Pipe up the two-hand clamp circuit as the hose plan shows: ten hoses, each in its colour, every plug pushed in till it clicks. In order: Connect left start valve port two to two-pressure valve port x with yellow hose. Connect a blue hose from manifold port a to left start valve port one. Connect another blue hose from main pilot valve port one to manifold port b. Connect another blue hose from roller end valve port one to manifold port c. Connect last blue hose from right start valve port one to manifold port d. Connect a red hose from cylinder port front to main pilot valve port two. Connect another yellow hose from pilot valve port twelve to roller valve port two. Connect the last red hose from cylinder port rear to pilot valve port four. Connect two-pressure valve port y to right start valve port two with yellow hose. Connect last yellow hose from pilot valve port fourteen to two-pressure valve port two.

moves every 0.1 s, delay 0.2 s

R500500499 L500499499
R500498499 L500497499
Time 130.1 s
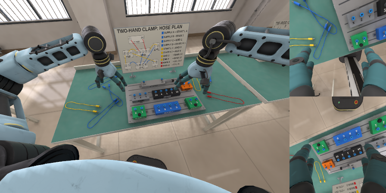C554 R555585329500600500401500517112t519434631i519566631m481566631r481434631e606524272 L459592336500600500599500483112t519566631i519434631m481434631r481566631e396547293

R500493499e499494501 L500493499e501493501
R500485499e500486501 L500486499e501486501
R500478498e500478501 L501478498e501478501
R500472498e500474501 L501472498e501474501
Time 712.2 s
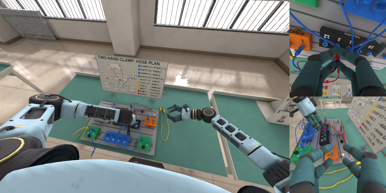C554 R543647325414544528531500595022t519481631i519519631m481519631r481481631e612594242 L476662317497595531400500491000t518504631i519494632m481491633r481504631e407581295

L499512498t500494497i500512494m500514494r500491496
L499510498
L500507499t500493497
L500506499
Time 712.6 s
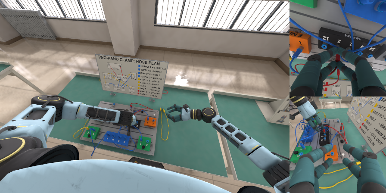C554 R542647325414544528531500595022t519481631i519519631m481519631r481481631e612594242 L476666317497595532400500491000t518505631i519494633m481491633r481504631e408582294

L500504499
hold
hold
hold
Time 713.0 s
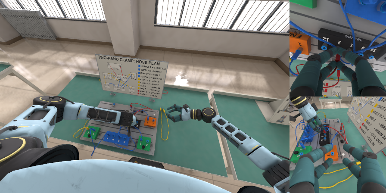C554 R542647325414544528531500595022t519481631i519519631m481519631r481481631e612594243 L476667317497595532400500491000t518505631i519494633m481491633r481504631e408583295

Lr500490496
hold
hold
hold
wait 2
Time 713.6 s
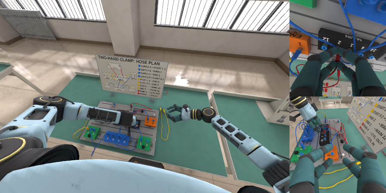C554 R542647325414544528531500595022t519481631i519519631m481519631r481481631e612594243 L476667317497595532400500491000t518505631i519494633m481491633r481504631e409583295

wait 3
L499501499
L499499499
L499497499
L499495499
hold
R500499498
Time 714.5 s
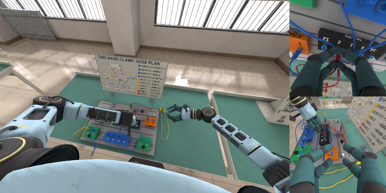C554 R543647325414544528531500595022t519481631i519519631m481519631r481481631e612594242 L476666317497595532400500491000t518505631i519494633m481491633r481504631e408582294

hold
hold
hold
hold
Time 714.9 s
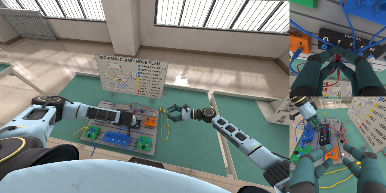C554 R543646325414544528531500595022t519481631i519519631m481519631r481481631e612594242 L476666317497595532400500491000t518505631i519494633m481490633r481504631e408582294

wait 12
L502501499
L503503499
L503505499
L500505499
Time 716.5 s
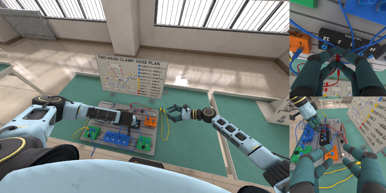C554 R543646325414544528531500595022t519481631i519519631m481519631r481481631e612594242 L477666317497595532400500491000t518505631i519494633m481490633r481504631e409583294

L499504499
hold
hold
hold
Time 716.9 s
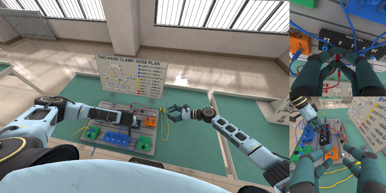C554 R543646325414544528531500595022t519481631i519519631m481519631r481481631e612594242 L477667317497595532400500491000t518505631i519494633m481490633r481504631e409583294

hold
hold
hold
hold
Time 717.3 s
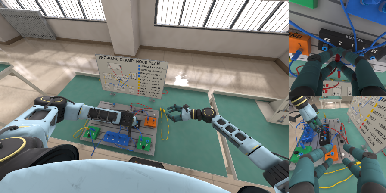C554 R543646325414544528531500595022t519481631i519519631m481519631r481481631e612594242 L477668317497595532400500491000t518505631i519494633m481490633r481504631e409583294

hold
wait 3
Li500514494m500516493r500490495
hold
Lt500491496i500515493m500517492r500488494
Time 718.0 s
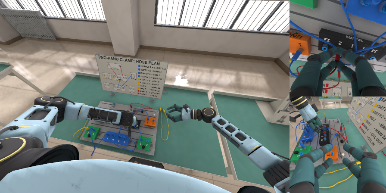C554 R543646325414544528531500595022t519481631i519519631m481519631r481481631e612594242 L477668317497595532400500491000t518504631i519494633m481490633r481504631e409583294

Li500516492m500519491r500487494
Lt500490495i500518491m500520490r500486493
L499501499t500489495i500519490m500521489r500485492
L497501499t500488494i500520489m500522488r500483491
L497503500t500493497i500514494m500516493r500490496
L497505500i500513494m500514494r500491496
L498507500
L498508499i500513494
L499508499m500515493
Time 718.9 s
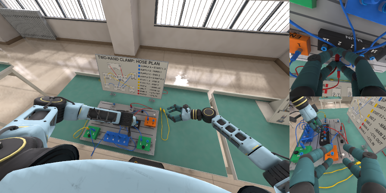C554 R543646325414544528531500595022t519481631i519519631m481519631r481481631e612594242 L476669317497595532400500491000t518505631i519494633m481490634r481504631e409584294

L499509499
L499511499
L499512499
L499511500
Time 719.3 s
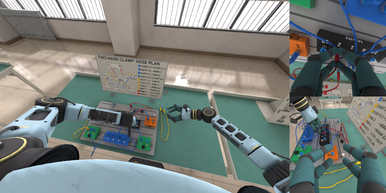C554 R543647325414544528531500595022t519481631i519519631m481519631r481481631e612594243 L476670318497594533400500491000t518505631i519493633m481489633r481504631e409585294

hold
Lm500515494
hold
hold
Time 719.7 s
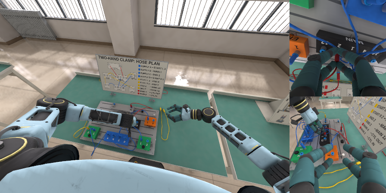C554 R543646326414544528531500595022t519481631i519519631m481519631r481481631e612594244 L476671318497594534400500491000t518505631i519493633m481490633r481504630e410585295

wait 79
L499506500
L499503500
L499501500
L499498499m500514494
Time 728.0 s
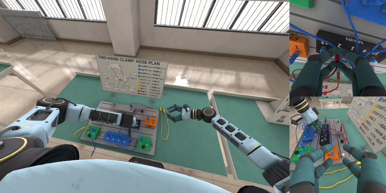C554 R543646326414544528531500595022t519481631i519519631m481519631r481481631e612594243 L476671318497594533400500491000t518505631i519493633m481491633r481504631e410585294

Lt500497498i500508496m500510496r500495498
L499499499t500505499i500498497m500501497r500504499
Lt500510500i500492498m500495498r500510500
Li500492499m500495498r500511500
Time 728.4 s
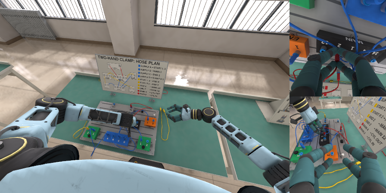C554 R543646325414544528531500595022t519481631i519519631m481519631r481481631e612594242 L476670317497595532400500491000t518506631i519493632m481490633r481505631e409584293

Lm500495498r500510500
Lm500497499r500504500
Lm500499500
R499500499500499499500t500504500i500494500m500495500r500505500 L500499499
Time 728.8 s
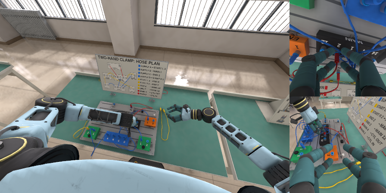C554 R543646325414544528531500595022t519481631i519519631m481519631r481481631e612594242 L476670317497595532400500491012t518515631i519486631m481485630r481516631e409584294

R498502497499496496500 L500492497
R497505495498491492500t500504500i500494500m500495500r500505500 L500483494t500506500i500494500m500495501r500505501
R495509492497483486500t500504500i500494499m500495500r500505500 L500472491t500518500i500482500m500483500r500517500
R494513488497476480500t500504500m500495500r500505500e496489533 L500465490t500518500i500481500m500482500r500518500e492486503
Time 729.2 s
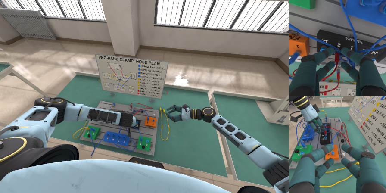C554 R542647324415548523526500597013t519485631i519514631m481515631r481485631e612593244 L476668316497595532400500491015t518516631i519485631m481484631r481516631e408584294

R493517485498470474500t500504500i500497500 L500465491
R492519482500466471500t500501500i500497499m500497499r500503499 L499469493
R493522479503463470500t500507497i500488495m500488495r500512495 L500472495
R494524476506460472500t500503499i500495498m500495498r500505498 L500474497
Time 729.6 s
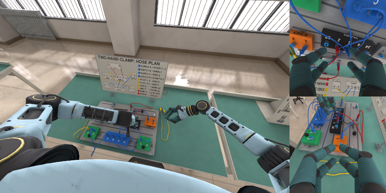C554 R540655318433573491486499599005t519489631i519509631m481510631r481490631e609590255 L476654313498595532400500491051t518533631i519466631m481467631r481533631e405579294

R495528473508457477500t500508497i500488495m500488495r500512495 L501475498498500500500
R496531471508455484500t500499502i500505503m500503502r500497502 L502474500497500500500
R497534470505453491500t500499500i500500501m500499500r500501500 L504475502494500500500
R499537470502455496500t500499501i500505502m500503501r500497501 L506475505491500500500
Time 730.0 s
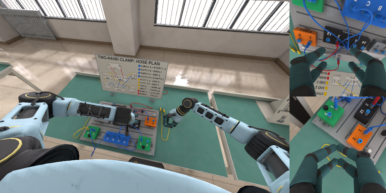C554 R539664309461588474443499582000t519492630i519505629m481506630r481494630e603589265 L477646313498595530400500491052t518534631i519466631m481466631r481534631e404576295

R499540474501464498500m500502501r500498501e476510512 L510475510486500500500
R499540479501475499500 L514474515480500499500
R498534485502486499500 L518475519476500498500
R498526488 L519476520474500498500
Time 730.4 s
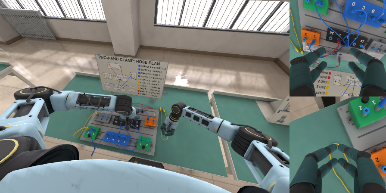C554 R539678300479590462412500548002t519491631i519509631m481509631r481491631e594593269 L480637316498599515400499491052t518534631i519466631m481466631r481534631e406572298

R497520491501498499500 L517481516477500498500
R497517492 L513486512483500498500
R497511494 L507492506491500498500
Le505495504
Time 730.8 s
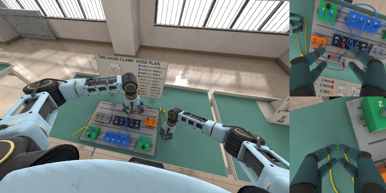C554 R538687296482590461409500542003t519491631i519510631m481509631r481491631e590596268 L486630322501599486400500491052t518534631i519466631m481466631r481534631e413570303

hold
L500500499500500500500
L500500499
Rm500501500r500499500
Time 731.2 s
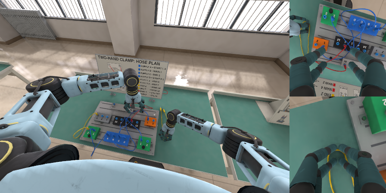C554 R538688296483591462409500542003t519491631i519510631m481509631r481491631e590597268 L486629322502598483400500492052t518534631i519466631m481466631r481534631e414569304

R502501498
R508500493
R516500487
R527500478
